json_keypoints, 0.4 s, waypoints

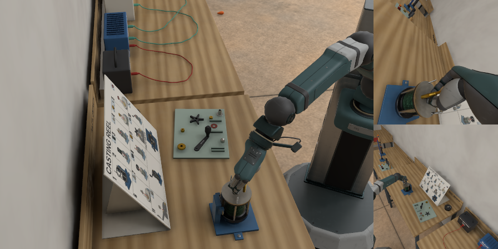R 708 -330 135, 2 -25 -97, 98 -19 7, 1, tips 16 34 125, 16 57 126, 7 44 68. Base. Camera 1394 -198 969, -69 -28 -66, -38 92 0
{"arm": {"points": [705.5, -300.5, 251.2, 697.8, -328.3, 134.2, 718.5, -332.3, 135.7], "thumb": [15.9, 34.2, 124.6], "index": [15.9, 57.1, 126.0], "middle": [6.8, 43.6, 68.3]}, "base": [0.0, 0.0, 0.000]}

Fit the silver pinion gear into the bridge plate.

{"arm": {"points": [705.6, -300.5, 251.0, 694.2, -327.6, 133.8, 722.0, -333.0, 135.8], "thumb": [15.7, 29.7, 124.6], "index": [15.8, 61.5, 126.1], "middle": [6.8, 43.6, 67.9]}, "base": [-0.3, 0.0, 0.000]}
